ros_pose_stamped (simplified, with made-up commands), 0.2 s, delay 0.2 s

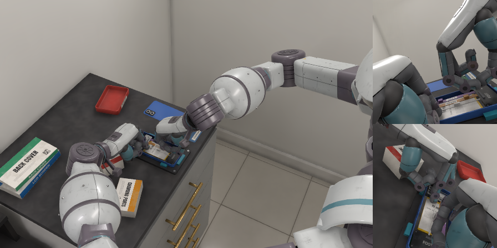R 627 -46 934, -5 0 -100, 99 -14 -5, 0, tips 23 50 132, 30 65 134, 9 55 84. L 720 -22 924, -23 -49 -84, -13 87 -47, 0, tips 29 -54 100, 25 -62 154, 9 -54 93. Base. Camera 218 628 1911, 32 -60 -73, -88 -47 0
right_pose: {position: {x: 0.6270, y: -0.0460, z: 0.9339}, orientation: {x: -0.754, y: -0.656, z: 0.018, w: 0.015}}
right_gripper: {position: 0.0000}
right_thumb: {thumb_x: 0.0234, thumb_y: 0.0501, thumb_z: 0.1316}
right_index: {index_x: 0.0301, index_y: 0.0649, index_z: 0.1338}
right_middle: {middle_x: 0.0088, middle_y: 0.0546, middle_z: 0.0839}
left_pose: {position: {x: 0.7205, y: -0.0224, z: 0.9240}, orientation: {x: 0.031, y: -0.959, z: 0.249, w: 0.131}}
left_gripper: {position: 0.0000}
left_thumb: {thumb_x: 0.0293, thumb_y: -0.0545, thumb_z: 0.0998}
left_index: {index_x: 0.0254, index_y: -0.0625, index_z: 0.1544}
left_middle: {middle_x: 0.0086, middle_y: -0.0544, middle_z: 0.0931}
base: {forward: 0.0000, left: 0.0000, turn_left: 0.000}

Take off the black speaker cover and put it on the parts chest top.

right_pose: {position: {x: 0.6301, y: -0.0478, z: 0.9157}, orientation: {x: -0.754, y: -0.656, z: 0.018, w: 0.017}}
right_gripper: {position: 0.0055}
right_thumb: {thumb_x: 0.0234, thumb_y: 0.0391, thumb_z: 0.1326}
right_index: {index_x: 0.0282, index_y: 0.0769, index_z: 0.1357}
right_middle: {middle_x: 0.0088, middle_y: 0.0545, middle_z: 0.0925}
left_pose: {position: {x: 0.7193, y: -0.0275, z: 0.9023}, orientation: {x: 0.033, y: -0.961, z: 0.239, w: 0.133}}
left_thumb: {thumb_x: 0.0294, thumb_y: -0.0551, thumb_z: 0.0998}
left_index: {index_x: 0.0234, index_y: -0.0724, index_z: 0.1563}
left_middle: {middle_x: 0.0083, middle_y: -0.0542, middle_z: 0.0925}
base: {forward: -0.0001, left: 0.0000, turn_left: 0.000}
